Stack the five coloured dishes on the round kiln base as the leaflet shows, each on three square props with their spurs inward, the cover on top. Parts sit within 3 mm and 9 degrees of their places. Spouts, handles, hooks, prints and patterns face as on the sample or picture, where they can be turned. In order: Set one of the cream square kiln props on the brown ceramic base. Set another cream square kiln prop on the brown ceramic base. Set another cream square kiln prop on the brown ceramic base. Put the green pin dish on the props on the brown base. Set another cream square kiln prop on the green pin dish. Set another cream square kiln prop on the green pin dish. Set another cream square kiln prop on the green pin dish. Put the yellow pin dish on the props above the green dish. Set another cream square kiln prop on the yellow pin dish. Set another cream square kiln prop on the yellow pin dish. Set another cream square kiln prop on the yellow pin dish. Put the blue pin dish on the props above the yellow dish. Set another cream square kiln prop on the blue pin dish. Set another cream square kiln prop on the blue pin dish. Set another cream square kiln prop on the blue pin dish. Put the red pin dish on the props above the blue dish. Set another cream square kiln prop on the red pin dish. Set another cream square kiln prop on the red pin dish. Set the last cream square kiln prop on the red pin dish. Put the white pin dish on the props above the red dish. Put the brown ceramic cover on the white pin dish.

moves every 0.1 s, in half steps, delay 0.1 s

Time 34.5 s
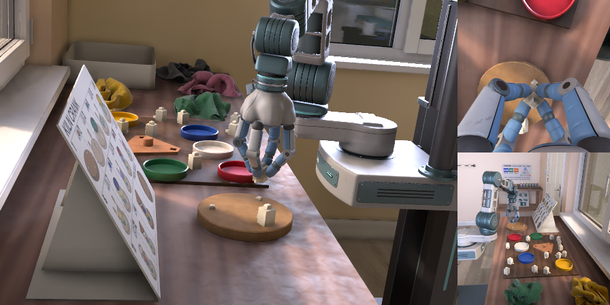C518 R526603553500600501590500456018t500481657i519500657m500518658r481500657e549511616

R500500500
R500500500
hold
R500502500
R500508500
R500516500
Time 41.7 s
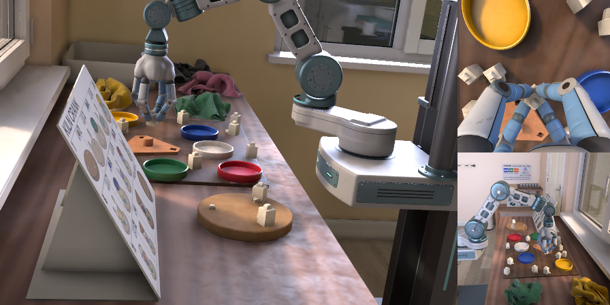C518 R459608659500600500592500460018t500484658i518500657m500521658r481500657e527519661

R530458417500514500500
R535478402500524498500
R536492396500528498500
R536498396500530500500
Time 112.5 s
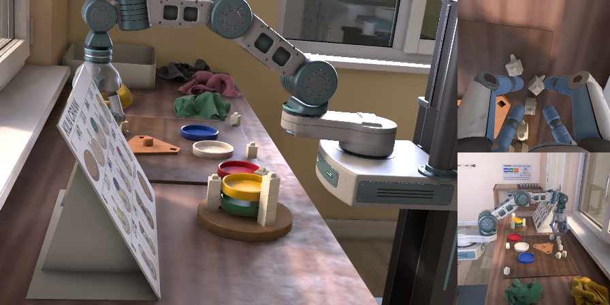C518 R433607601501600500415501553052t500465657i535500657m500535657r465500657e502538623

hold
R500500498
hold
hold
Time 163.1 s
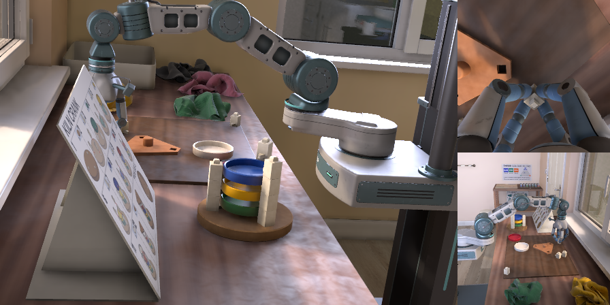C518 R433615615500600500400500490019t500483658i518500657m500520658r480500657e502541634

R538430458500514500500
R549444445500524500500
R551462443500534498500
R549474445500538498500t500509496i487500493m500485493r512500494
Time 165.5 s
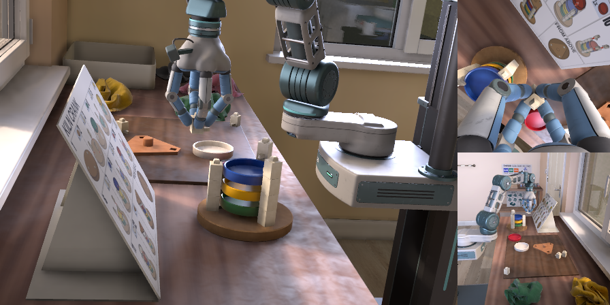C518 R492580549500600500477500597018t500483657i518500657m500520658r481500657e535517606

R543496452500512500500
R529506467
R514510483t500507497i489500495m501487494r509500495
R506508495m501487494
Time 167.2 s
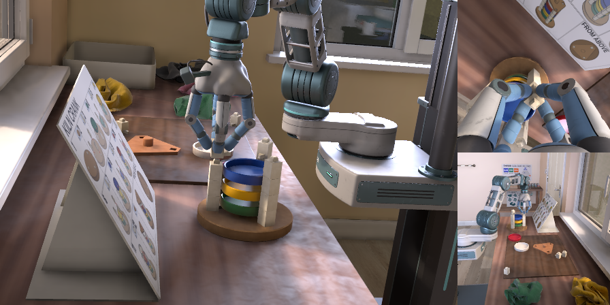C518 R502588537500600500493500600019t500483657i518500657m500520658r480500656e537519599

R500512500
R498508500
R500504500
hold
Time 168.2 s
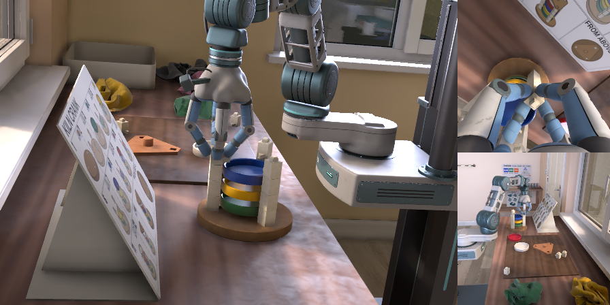C518 R502590537500600500493500600020t500482658i519500658m500521658r479500657e537519599

R500474502t500495500i505500500m500505500r495500500
R501454508t500482499i517500499m500516499r484500500
R504442520500498500500t500485499i514500499m500512499r487500500
R513448553500488500500t500490500i510500500r492500501
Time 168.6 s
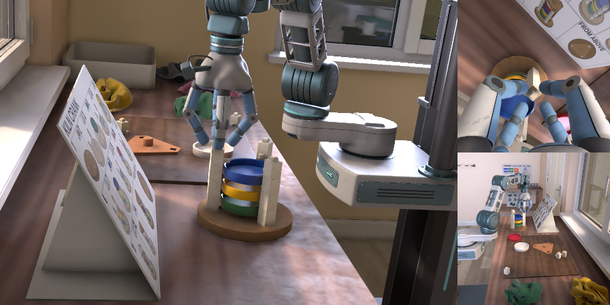C518 R502585537500600500493500600034t500475658i525500658m500527658r473500657e538518600

R523466588500478500500
R527492610500472500500
R527514610500468500500
R527532606502464500500
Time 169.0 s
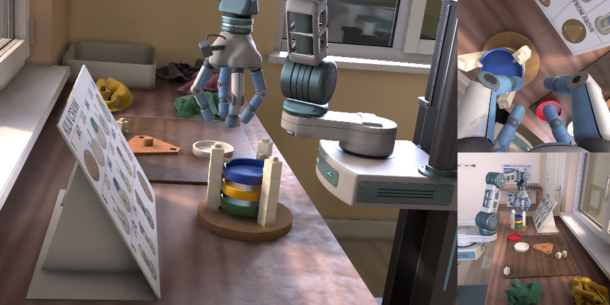C518 R507578556499600500477500597052t500465658i535500658m500535657r465500658e543512616

R526544604502464498500
R526554600502464498500
R524562596500466498500
R523566592500466500500
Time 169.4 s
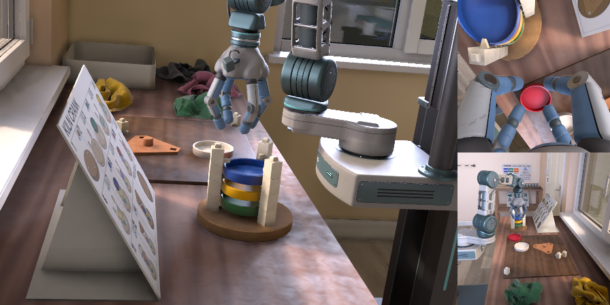C518 R512587575500600500455500589052t500465658i535500658m500535657r465500658e550508635

R521570586500468500500
R517566571500474500500
R513558553500484498500
R509544533502492500500
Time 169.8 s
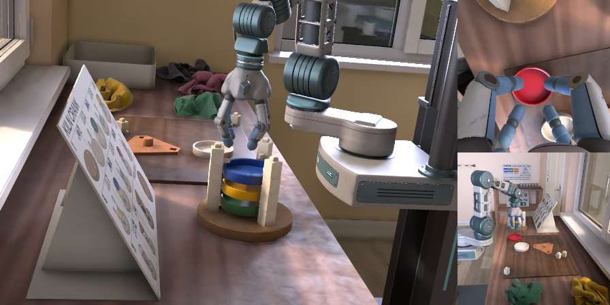C518 R517603594500600499435500576052t500465658i535500658m500535657r465500658e555507647

R506530518502498500500
R501514506
hold
R500500500
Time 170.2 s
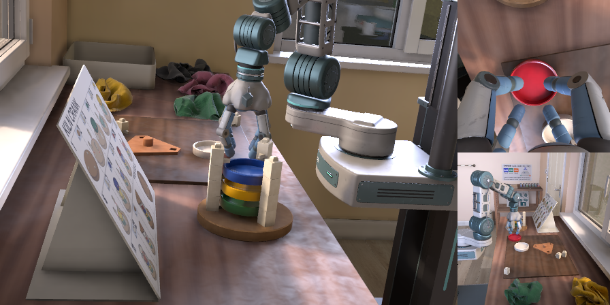C518 R518608597500600500433500575052t500465658i535500658m500535657r465500658e555507648

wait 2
Rt500497501i505500501m500503501r495500501
Rt500483504i519500504m500517504r479500503
Rt500463505i551500501m500537505r441500499
Rt500451500i575500486m500548501r427500487
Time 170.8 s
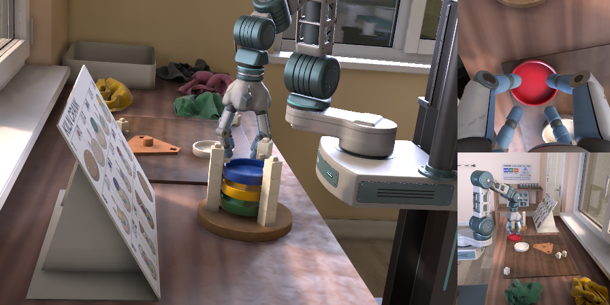C518 R518608597500600500434500575071t500454661i546500660m500544660r454500660e555507647

Rt500463496i562500482m500543496r439500482
Rt500477494i537500483
Rt500491497i516500490r485500490
Ri508500494r489500491
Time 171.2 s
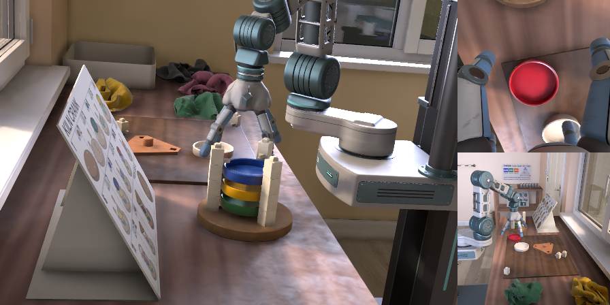C518 R518608597500600500434500575160t500411659i612500647m500589659r387500647e555507647

Ri507500495
R500506498t500512500i506500495m500489500
R500520498
R500536498t500511499m500489499
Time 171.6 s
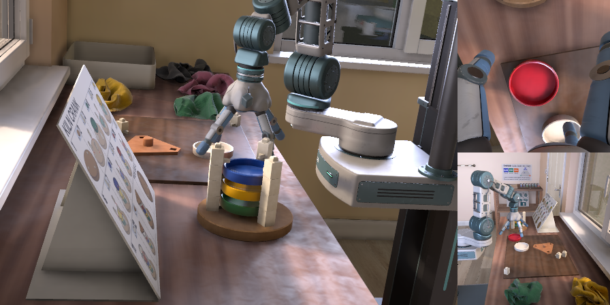C518 R518608597500600500434500575161t500410658i622500640m500591658r377500639e555507647

R500548498t500510499m500490499
R500546500t500511500m500489500
R500536500t500512500m500488500
R500522500t500512500m500488500e494508497
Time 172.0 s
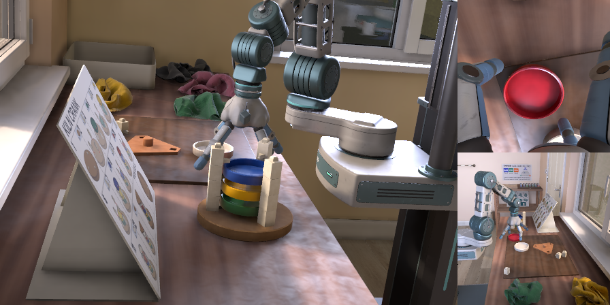C518 R517617597500600500434500575132t500426657i624500638m500576658r376500638e552508643

R500510500t500512500m500489500
Rt500512500m500489500
Rt500512500m500488500
Rt500501500m500488500
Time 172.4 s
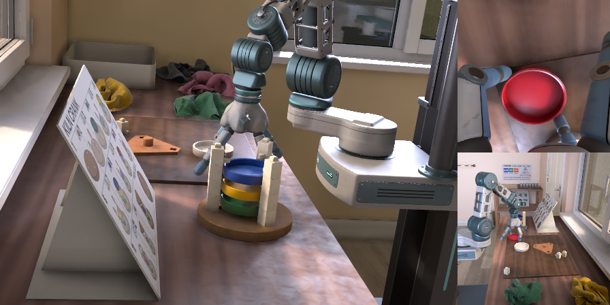C518 R517620597500600500434500575100t500442657i624500638m500561658r376500638e551510642

Rt500501500m500498500
R500494500t500504499i498500502m500494499r504500503
R500486500t500510499i494500506m500490499r507500506
R500472500i493500506
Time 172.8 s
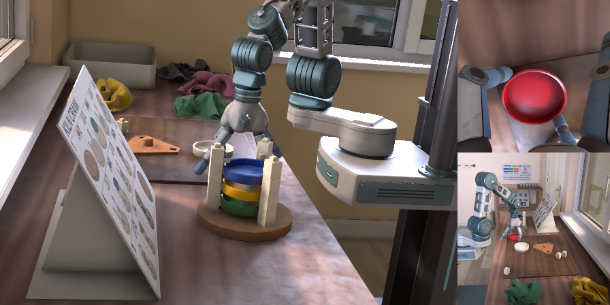C518 R517620597500600500434500575097t500443657i624500638m500559658r377500639e551510642

R500454498t500510499i492500506m500486499r507500505
R501434490500498500500i493500506r507500505
R502418478500494500500i493500505r507500505
R500410460500490500500i493500505m500486498r507500505
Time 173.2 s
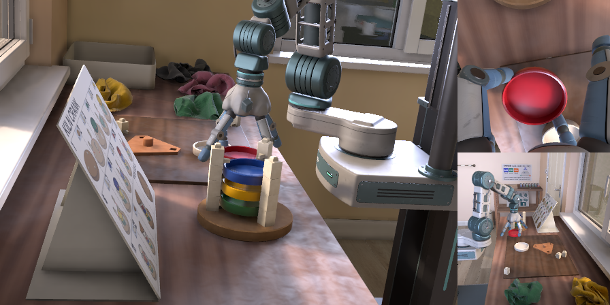C518 R518609595500600500433500574095t500445657i614500647m500559658r387500646e554508646

R500412444500486500500i494500504r507500505
R501420430500482500500i494500504r507500504
R502426421502480500500i495500503r507500504
R504434413502480500500r506500503
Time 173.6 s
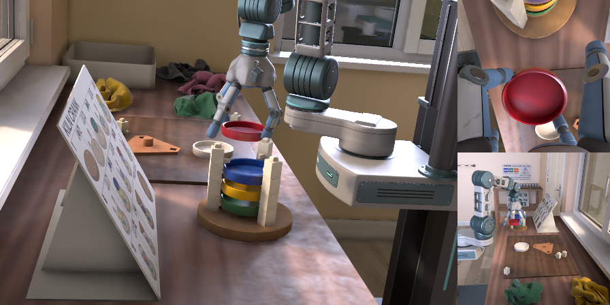C518 R518593585499600499426500568095t500445657i608500651m500559657r394500651e555508645

R503442409500480500500r506500503
R503450403500480500500i498500501r505500502
R502460399500480500500
R504474397500482500500
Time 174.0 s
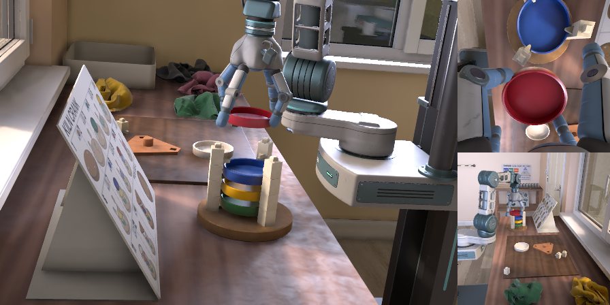C518 R518580567500600500417500556095t500445657i604500653m500559657r401500655e550509631

R504486399500482500500i498500501
R503498409498486500500
R503508423498492500500
R501514450498496500500
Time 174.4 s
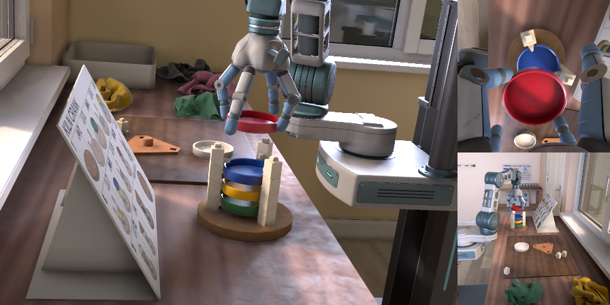C518 R519577544500600500411500545095t500445657i602500654m500559657r403500655e546512612

R501518474i498500501
R499514490
hold
hold
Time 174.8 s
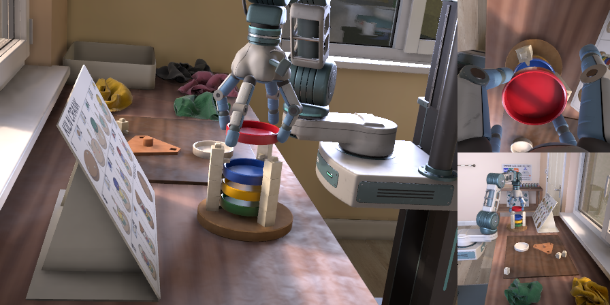C518 R519580538500600500410500544095t500445657i601500655m500559657r403500655e545514606

hold
hold
hold
R502504500
R502510500
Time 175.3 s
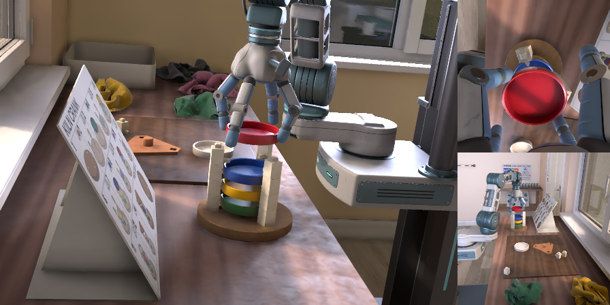C518 R519580538500600500410500544095t500445657i600500655m500559657r403500655e545514606

R502518500
R502524500
R500526500
R500524500
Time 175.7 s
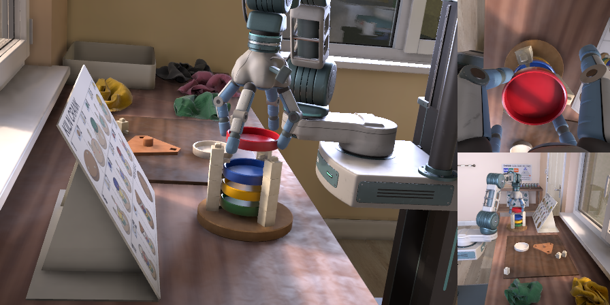C518 R520583538500600500410500544095t500445657i600500655m500559657r403500655e545514606

R500522502
R500522500
R500520500
R500516500
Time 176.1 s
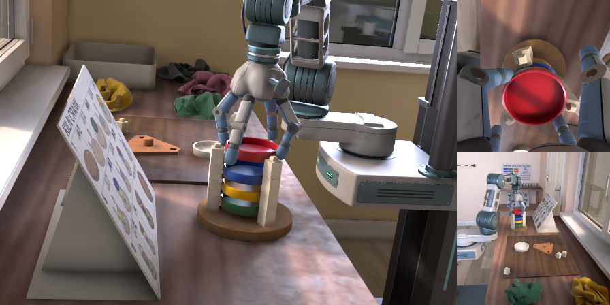C518 R519588538500600500410500544095t500445657i600500655m500559657r403500655e545515605

R500508502
R500502500
hold
hold
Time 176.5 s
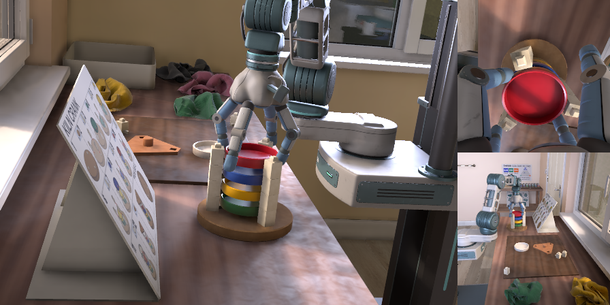C518 R519591538500600500410500544095t500445657i600500655m500559657r403500655e545515605

hold
Rt500505500m500490500r499500500
Rt500486502i506500496m500509502r492500496
Rt500461497i514500490m500532497r484500490
Rt500449491i519500487m500547492r479500486
Rt500457486i516500488m500550483r482500487
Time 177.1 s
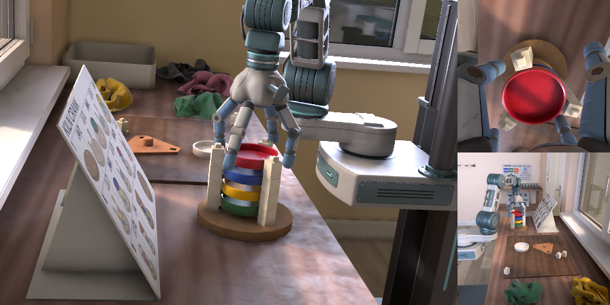C518 R519591538500600500410500544138t500419658i609500649m500576658r392500650e545515605

Rt500473486i510500492
Rt500484489m500521487
Rt500491493
hold
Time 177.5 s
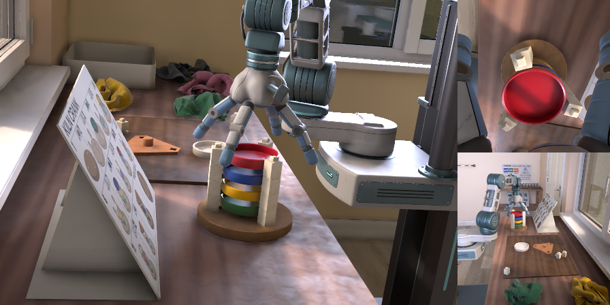C518 R519591538500600500410500544161t500381641i621500640m500618642r378500640e545515605

R500496502t500512507i487500508m500489507r513500508
R500486502t500513509
R501468508t500513508i488500507m500489507
R504450520t500512508i490500506m500491505r509500506
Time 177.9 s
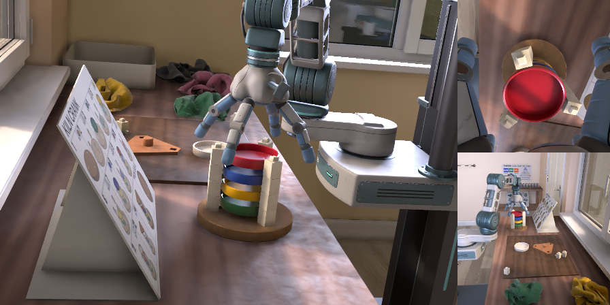C518 R519589538500600500410500544161t500390647i611500646m500612646r389500646e545515605

R504448544t500512508i488500508m500485509r513500509
R502464578t500511507i490500507r512500508
R498486605t500511504i490500506m500489507r513500507
R497504613t500512502i490500505m500491504r513500504
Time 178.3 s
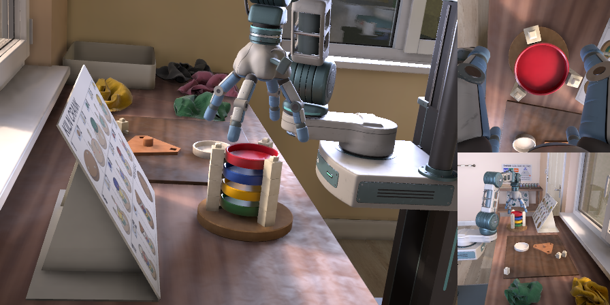C518 R520580550500600499410500544161t500404656i600500654m500598655r401500655e547511615

R497514613502500500500t500512501i490500503m500490502r512500502
R497518613t500512500i490500502m500488501r513500501
R497518613t500512500i487500500m500488500r512500500
R497518613t500511500i488500500m500489500r512500500
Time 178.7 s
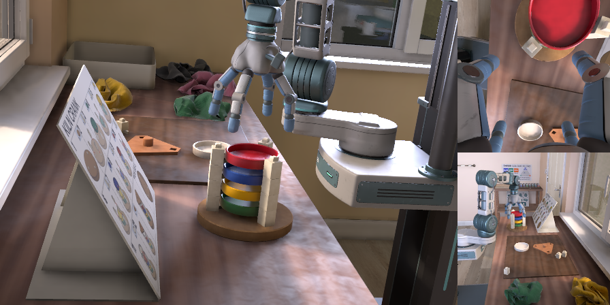C518 R519582571499600499410500543150t500418658i589500658m500587658r414500658e552508635

R499518611t500512500i489500500m500489500r511500500
R497518613t500512500i489500500m500489500r511500500
R497518613t500511500i489500500m500489500r511500500
R497518613t500512500i489500500m500489500r511500500
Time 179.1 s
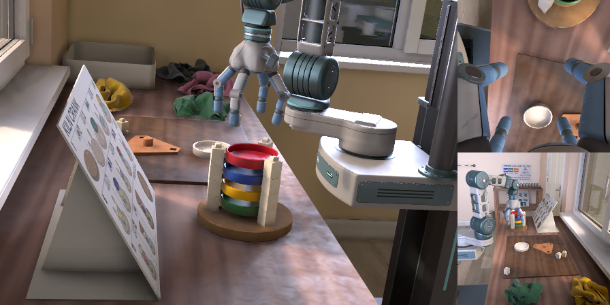C518 R519586595500600499410500543121t500433658i575500658m500574658r428500658e560507653

R497518613502498500500t500512500i489500500m500489500r511500500
R497518613t500512500i489500500m500489500r511500500e545500554
R497518611t500512500i489500500m500489500r511500500e545498546
R497518613t500512500i489500500m500488500r512500500e546500538
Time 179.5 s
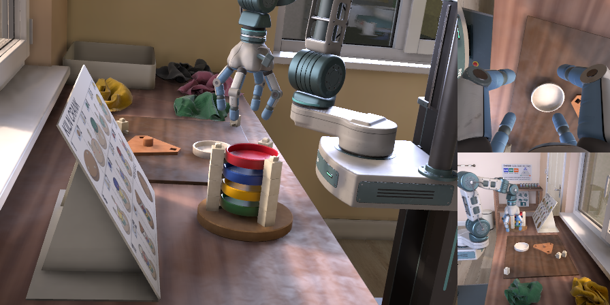C518 R518591621500600500409500542090t500450658i560500658m500559658r443500658e570507666

R497518611t500513500i488500500m500488500r512500500
R497518611t500506500i488500500m500488500r512500500
R497518613t500505500i488500500m500487500r513500500
R497518613i487500500m500488500r506500500
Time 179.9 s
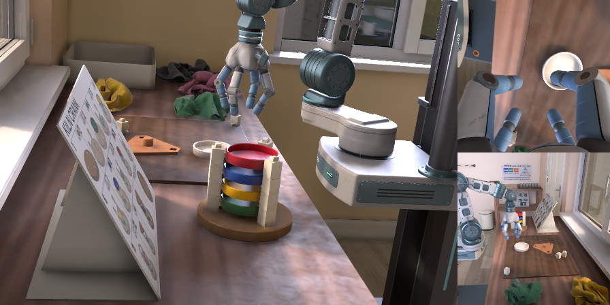C518 R518595645500600500409500542064t500462658i547500658m500545658r457500658e580508672

R499518613i494500500m500494500r506500500
R497518611i494500500m500495500
R497518611t500503499i496500499m500496499r506500499
R495518611t500501500m500498500r502500500
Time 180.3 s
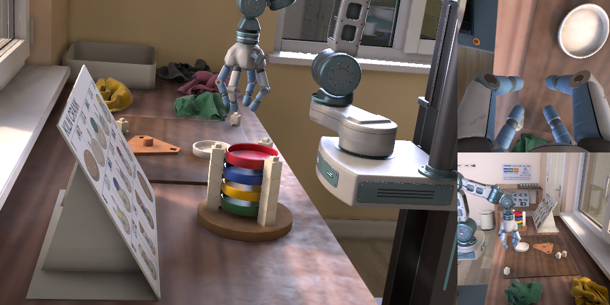C518 R517599669500600500409500542053t500465658i537500658m500536658r464500658e584507673

R497518611
R497520611t500499500r499500500
R496522601
R496524585
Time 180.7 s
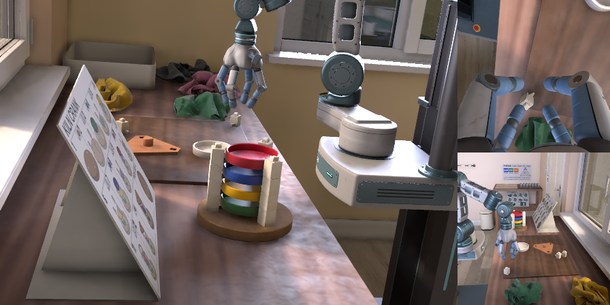C518 R517602689500600499409500542050t500466658i535500657m500535658r465500658e581507676

R498524559502498500500
R499522534
R497514514
R498506504
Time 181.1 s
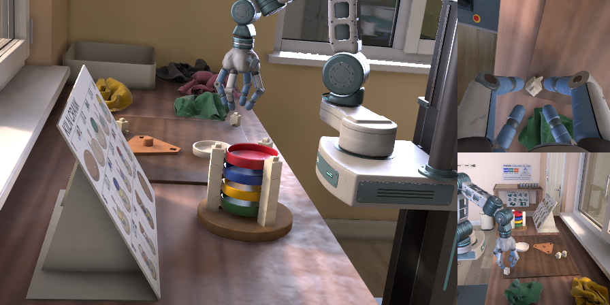C518 R516607703500600500409501542051t500465657i535500657m500535658r465500658e576508680

hold
hold
hold
hold
R500510498t500505500i496500501m500494500r505500500
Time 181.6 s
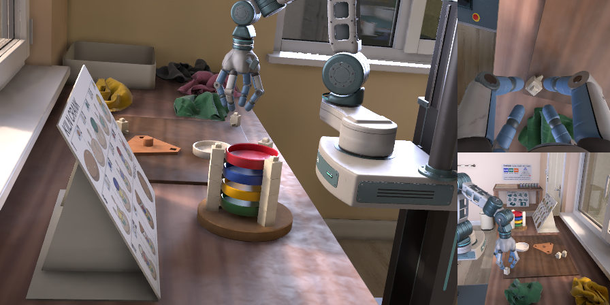C518 R516608703500600500409500542051t500465657i535500657m500535658r465500658e575508680

R500522498500502500500
R500534498t500505500i496500500m500494500r505500500
R500538500t500505500i494500500m500494500r505500500
R502532500t500505500i494500500m500494500r505500500
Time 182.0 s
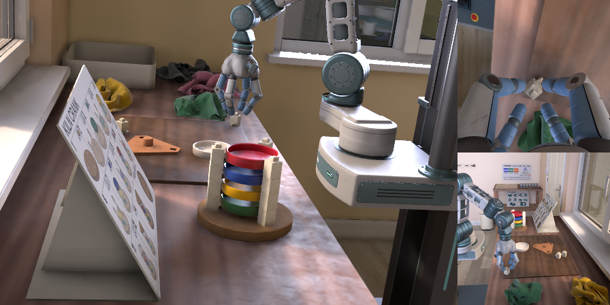C518 R516612703500600500409500542041t500470657i531500658m500530658r469500658e573508681

R500522500t500505500i495500500m500494500r505500500
R500512498t500505500i494500500m500494500r505500500
Rt500505500i494500500m500494500r505500500
Rt500505500i495500500m500494500r505500500
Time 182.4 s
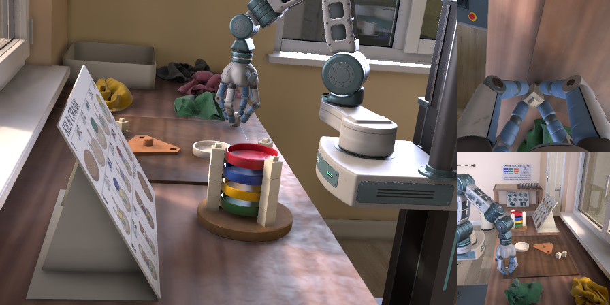C518 R516617703500600500409500542029t500475657i526500658m500524658r474500658e570509682

Rt500505500i494500500m500494500r505500500
Rt500501500i494500500m500499499r505500500
Rt500499500i494500500r501500500
Rt500504498i496500498m500493497r505500498
